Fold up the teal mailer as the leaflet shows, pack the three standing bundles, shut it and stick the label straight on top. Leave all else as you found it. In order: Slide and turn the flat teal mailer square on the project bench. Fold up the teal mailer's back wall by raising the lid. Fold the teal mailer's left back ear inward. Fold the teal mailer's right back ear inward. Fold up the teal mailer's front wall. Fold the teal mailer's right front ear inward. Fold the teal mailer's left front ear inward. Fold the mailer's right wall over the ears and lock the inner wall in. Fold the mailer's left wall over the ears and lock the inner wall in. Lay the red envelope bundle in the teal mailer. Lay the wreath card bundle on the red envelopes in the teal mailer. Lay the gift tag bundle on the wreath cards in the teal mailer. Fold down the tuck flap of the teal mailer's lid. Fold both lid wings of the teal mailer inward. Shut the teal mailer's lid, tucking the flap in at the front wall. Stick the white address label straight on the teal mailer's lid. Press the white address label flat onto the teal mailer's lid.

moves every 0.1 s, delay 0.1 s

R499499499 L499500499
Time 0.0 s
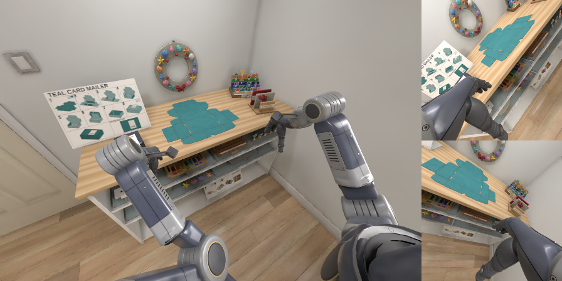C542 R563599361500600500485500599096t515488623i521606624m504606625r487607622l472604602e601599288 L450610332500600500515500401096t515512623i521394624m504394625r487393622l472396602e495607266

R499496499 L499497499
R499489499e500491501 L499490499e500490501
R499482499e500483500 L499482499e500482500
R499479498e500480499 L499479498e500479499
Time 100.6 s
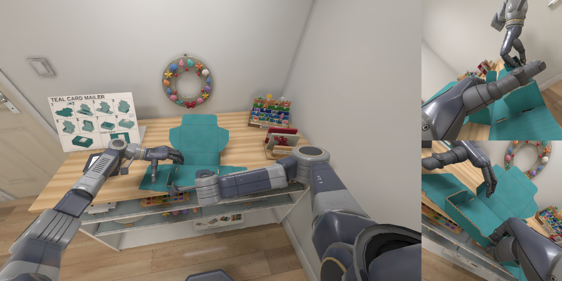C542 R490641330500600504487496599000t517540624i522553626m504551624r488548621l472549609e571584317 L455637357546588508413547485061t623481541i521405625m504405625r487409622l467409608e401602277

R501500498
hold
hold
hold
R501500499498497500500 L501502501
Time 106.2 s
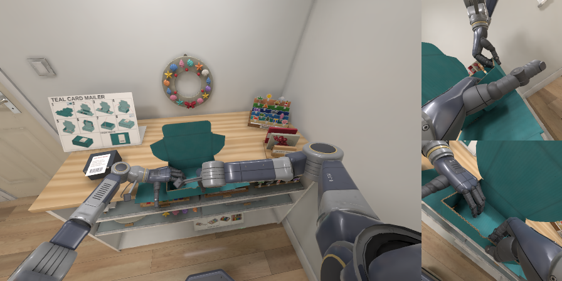C542 R491641331501599489474511596000t516539624i523552626m504552625r487549622l472549609e576580317 L458654342547588510413548489059t623481541i522407626m506406626r487409622l468416610e401614263

L500506503i495494499m494499499l499494498
R500498499 Lm495501500l499499500
Li499501500m498503501l500505502
Li502504501m502506501l501506502
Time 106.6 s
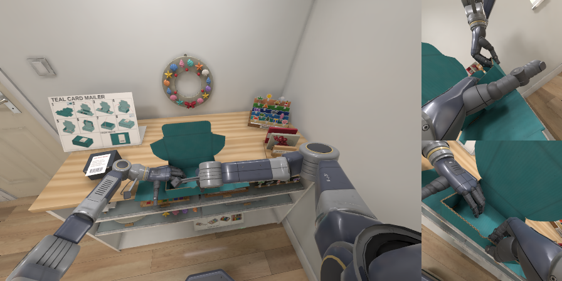C542 R490641331501599489478511597000t516539624i523552626m504552625r487549622l472549609e575581317 L458655343547588509412548493064t623481541i518401625m501403624r487409622l467409608e402613266

Re502508497
Re502520493
Re502529489
Re500533486 Li503505500m504503501l499491497
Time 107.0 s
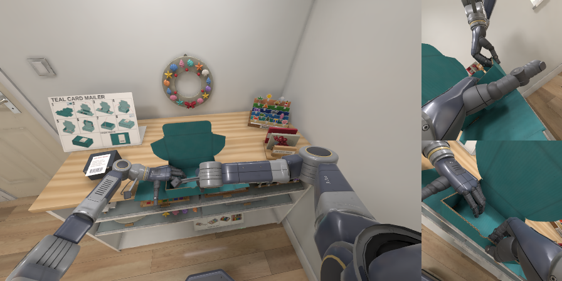C542 R490641331501599489478511597000t516539624i523552626m504552625r487549622l472549609e575585316 L458655344547588509412548493062t623481541i519403625m502404625r487409622l468415610e402613266

Re499533485 Li504507500m505505501l499489496
Re497531485 Li504508500m506507501l499489496
Re496527486 Li502508501m505509501l500497499
Li500507502m502510501l500506503
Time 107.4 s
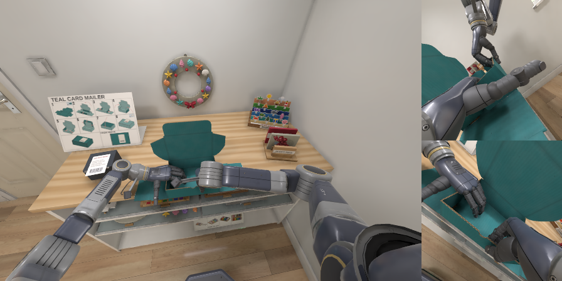C542 R490641331501599488478511597000t516539624i523552626m504552625r487549622l472549609e574599309 L458654344547588510412548492061t623481541i523406625m506404625r487409622l467405607e402613266

Ri497479490r501494497 Li498506502m499510500l500506503
hold
hold
hold
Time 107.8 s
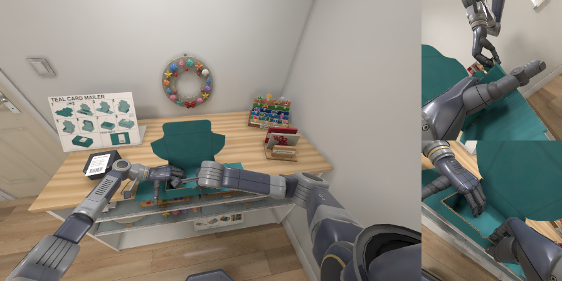C542 R490641331501599489477511597000t516539624i520552626m504552625r487549622l472549609e573603307 L458654344548588509413548492059t623481541i522407626m506405626r487409622l467410609e402613266

Rt499519492i500486494r501496498
Rt500506499i500496499m500499500r500499499
Rt500499500i500501500m500501500r500501500l500501500
Rt500498500i500502500m500503500r500502500l500503500
Rt500497499i500506500m500504499r500504500l500504500
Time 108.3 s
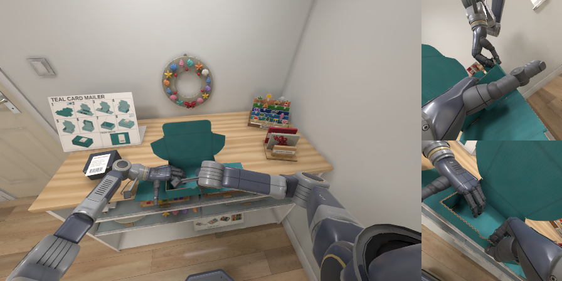C542 R490641331501599489478511597001t516537625i520553626m504553625r487550622l472549609e573603307 L458654344548587509413548493059t623481541i521407626m506406626r487409622l467411609e402613266

Rt500497499m500505500r500506500l500505500
Rt499488499i500514500m500512500r500516500l500517500
Rt499480499i500518499m500515500r500523500l500523500
Rt500476500i501521499m500524500r501526500l501524501
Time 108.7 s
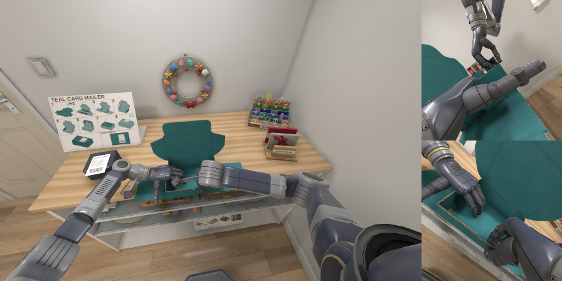C542 R490641331501599489478511597018t515529624i520563626m504562625r487562622l472561610e573602307 L458654344548587509413548493059t623481541i521407626m506406625r487409622l467411609e402613266

Rt500484500i501518499l500517500
Rm500513501r500510499l501510499
Rl500507499
Ri500501500
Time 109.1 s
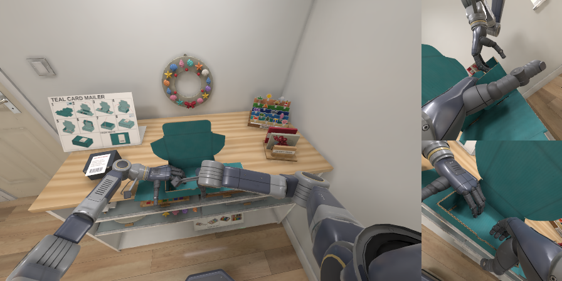C542 R490641331501599489478511597059t515510624i521584625m504583625r487584622l472583609e573602308 L458654344548587509413548493059t623481541i521407626m506406625r487409622l467411609e402613266

hold
R500499500
R500497500
R500491499
R500478498
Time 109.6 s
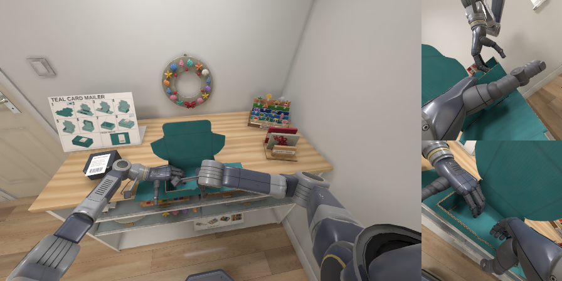C542 R490640331501599489478511597060t515510624i521584625m504584626r487585621l472587609e573602308 L458654344548587509413548493059t623481541i521407626m506406625r487409622l467411609e402613266

R502469497501499501500
R511473494502494502500
R521482490504488503500
R528489488505485505500
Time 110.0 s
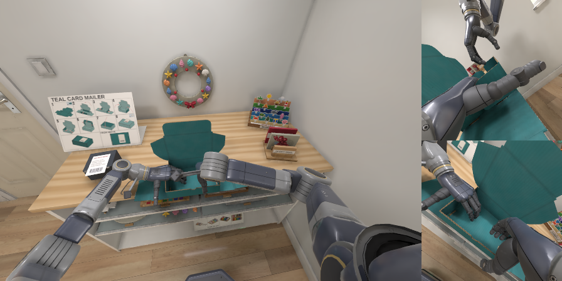C542 R494629329499600491471508595060t515510624i521584625m504584626r487585621l472587609e580599307 L458654344548587509413548493059t623481541i521407626m506406625r487409622l467411609e402613266

R530495487505485506500e549504464
R530498488506484505500
R530501488506484505500
R531504489505484505500
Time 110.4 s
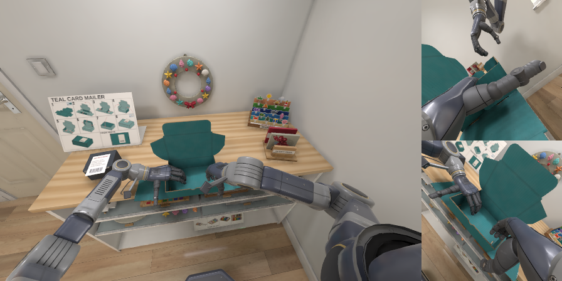C542 R505627325493600498452498588060t515510624i521584625m504584626r487585621l472587609e595601294 L458654344548587509413548493059t623481541i521407626m506406625r487409622l467411609e401613266

R532507491505484505500e540492437
R533512492506484505500e535483436
R533515493506484505500e529476440
R533516494505484505500
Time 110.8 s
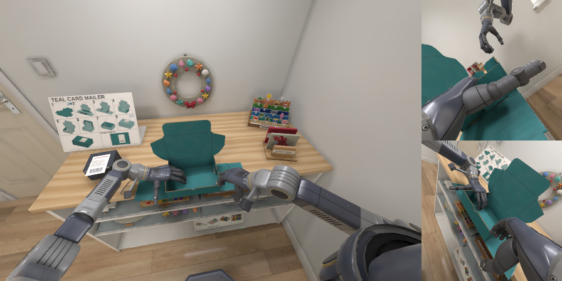C542 R518630321485599504432487572060t515510624i521584625m504584626r487585621l472587609e613598266 L458654344548587509413548492059t623481541i521408626m506406625r487409622l467411609e401613266

R532516495505485505500e518465464
R531516496505487505500e510477469
R530515497505487505500e501497471
R529515496506485505500e494514472
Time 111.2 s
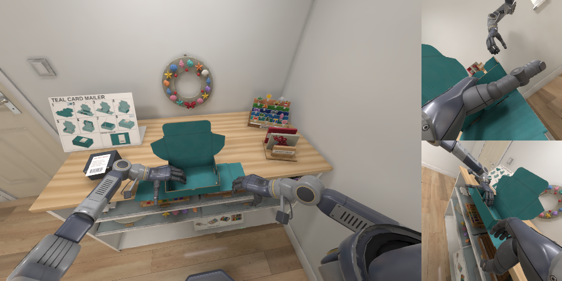C542 R534638319475597508419475553060t515510624i521584625m504584626r487585621l472587609e620586245 L458654344548587509413548492059t623481541i521408626m506406625r487409622l467411609e402613267

R530515494506484505500e489523475
R532516494506484505500e488523482
R533517494506483505500e490518492
R523512496505487504500e494511499
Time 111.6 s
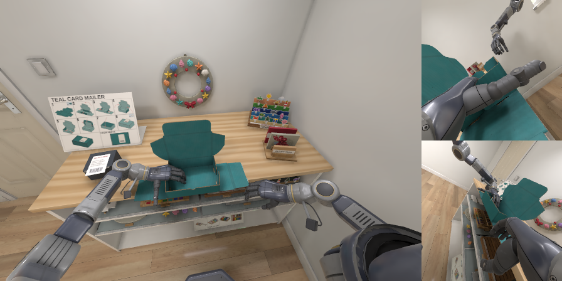C542 R548645317465593509412464530060t515510624i521584625m504584626r487585621l472587609e615595236 L458654344548587509413548492059t623481541i521408626m506406625r487409622l467411609e401613267

R509505498
R501501499
hold
hold
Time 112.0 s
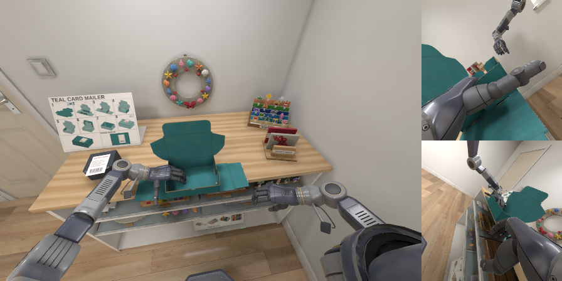C542 R552648316462592510411461521060t515510624i521584625m504584626r487585621l472587609e615597236 L458654344548587509413548492059t623481541i521408626m506407625r487409622l467411609e401613267

hold
hold
R498499500
hold
hold
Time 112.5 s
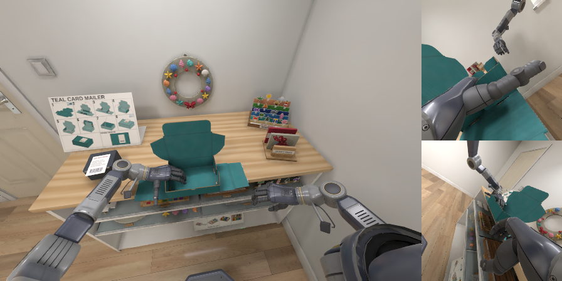C542 R552647316462592509410461522060t515510624i521584625m504584626r487585621l472587609e615597237 L458654344548587509413548492059t623481541i521408626m506407625r487409622l467411609e401613267

R499500500
Rt506503501i500505500m500501500
Rt534521498i502519497m500514501r500505501l500501500
Rt553545485i504540487m500538497r499523499l497509497
Rt548565466i505548477m500557484r497541491l493520491
Rt513572455i504538476m501548481r496545483l490528483
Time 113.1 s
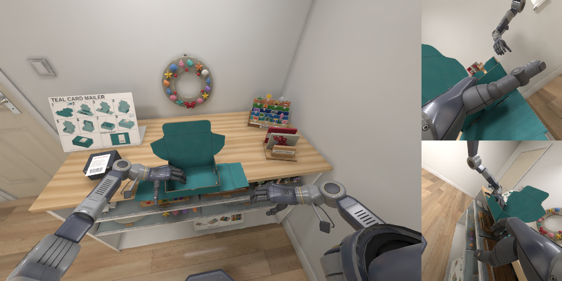C542 R552648316462592509410461522060t548527623i523604622m504600627r487593622l472589609e615597237 L458654344548587509413548492059t623481541i521408626m506407625r487409622l467411609e401613267

Rt490553463m501527484r497530484l492525481
Ri501508492m501510491r499514490
Rt492510493m500506494r499509491l498506494
Rt494505497m500505494r499508492l498503496
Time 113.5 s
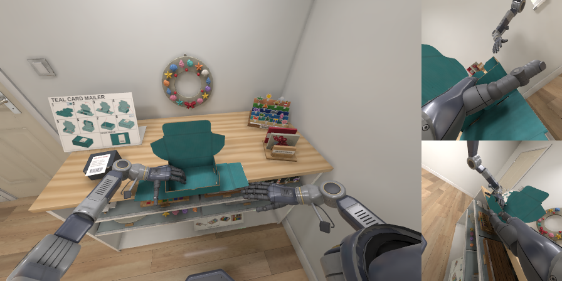C542 R552647316462592509410461522030t560601576i527643597m505649607r483638605l461620588e615597237 L458654344548587509413548492059t623481541i521408626m506407625r487409622l467411609e401613267

Rt496502500 L497507495499498502500
Rm500502497 L495507490499494502500
Rt498500500m500503497l500501499 L495507490500494502500
L497507495502497502500i500497499m497499500l500496499
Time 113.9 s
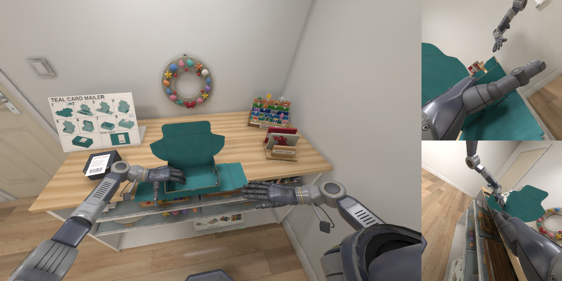C542 R552648316462592509410461522029t556604575i527644597m504651605r482645597l460622586e615597236 L457654342547588511413548488059t623481541i521407626m506406625r487409622l467411609e401615262

L498507499502499502500i500495498m495498499l500494498
Rm500501498 Li499495497m493498499l500496498
Rm500500499 Lm495500500l500499500
Rt500501500m500499501 Li499501500m498502500l500502501
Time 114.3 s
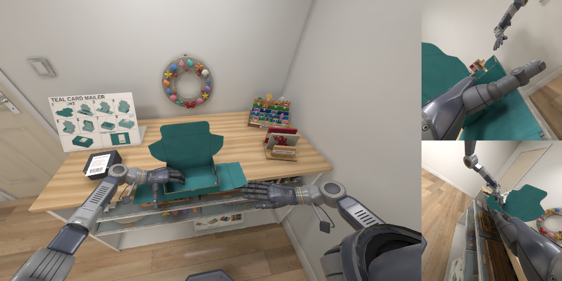C542 R552647316462592509410461522030t555604574i527644597m504654601r482645597l460623585e615597236 L456655342546588513413548487063t623481541i521403624m501404625r487409622l467406607e401616260

Rm500499501 Li500503502m503503501l500506502
R499508501500499501500 Lm507505501
R498522503 Li501503501m508507502l500507502
R497531504500499501500t501499500 Li501504501m508509501l501506502
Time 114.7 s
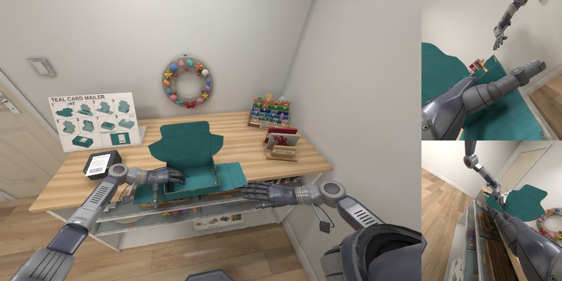C542 R552650316461592509411460521029t555604574i527644597m504653602r482645597l460623585e614599238 L456655342546588514413547487062t623481541i520404625m503404625r487409622l467412609e401616260

R497533505501499501500e492516511 Li501506502m506510501l502506502
R497532505501499501500t500500501e492515512 Li501506502m503512500l502503501
R497532505500499501500e490516512
R496526509500499501500e491514516 Li499500499m492501499l498488496
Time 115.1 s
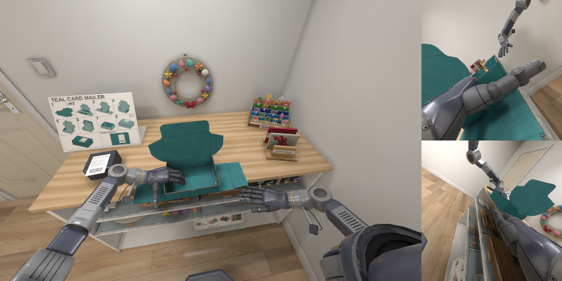C542 R551663319460591509411459519030t556604574i527644597m504653602r482645597l460623585e611605241 L456654342546587515413548486060t623481541i522406626m509405626r487409622l469418611e401616260

R494516516e494510521 Li498495498m492501498l497488496
R494505520e497505522 Li498493497m492501498l496489496
R495497520e499501520 Li499496497m494502498l497492497
R498489516e502497515 Li500501499m498502500
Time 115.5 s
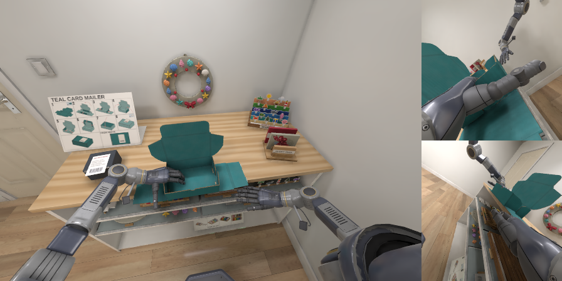C542 R548671325459591508411458518030t555604575i527644597m504653602r482645597l460623585e608609249 L456655342546588514413548487062t623481541i520402624m501405624r487409622l467410609e401616260

R502483510e504493508 Li501504501m502502502l499494497
R505479511501499500500e506491509
R506476518e506489517 Li501503502m508500503l503506502
R504474522500497500500e505488524 Lm508502503
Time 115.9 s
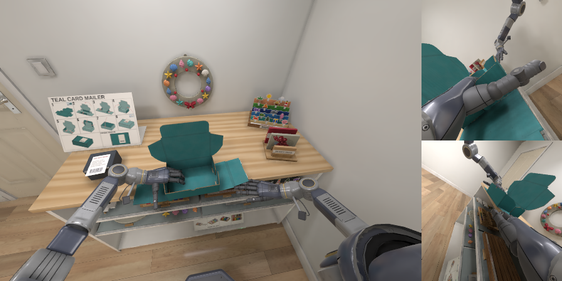C542 R549665331459591508411458518029t555604575i527644597m505653603r482645598l460623585e609607255 L456655342546588514413547487062t623481541i520403624m500404625r487409622l465404607e401616260

R501472522500496500500m498502498e504486527 Li501505502m508506502
R496472521500494501500e503485529 Li502508503m506512500l501500500
R491472520500492501500m497502497 Li502509502m504513500
R485474520500491500500m497502498 Li502509502m502511500
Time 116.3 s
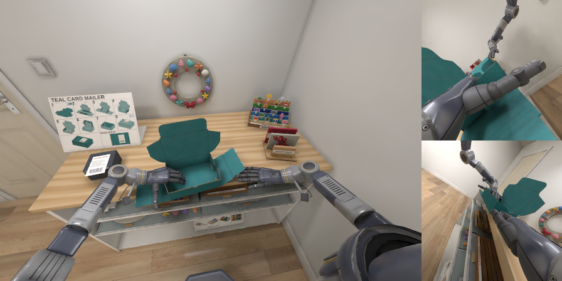C542 R550653341458591505410458512030t555604575i527644597m506653603r482643599l460623585e611601266 L456655342546588515413548487062t623481541i521404626m508402627r487409622l469413610e401616259

R480477520500490500500
R476480520500490501500m496500500r500503496
R474483519500490501500m496500500e484488538 L500507497
R472486517500491500500m496500500r501504495e482489535
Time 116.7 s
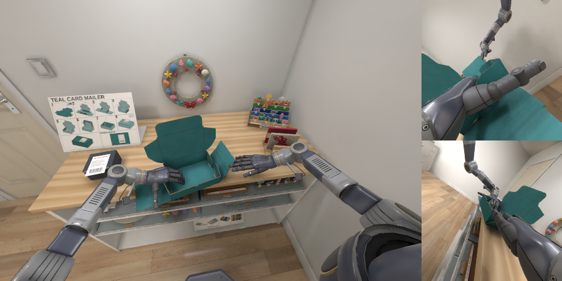C542 R540642350458591498409458496030t555604575i527644597m506654601r482642601l460623585e606594287 L456654342547587516414549486059t623481541i521407627m509406626r487409622l469413610e401616259

R469488515500493500500m495500500e481491530
R476492509500496501500m495500499r502505494
R489496503m495501498r502505494
Rm494501498
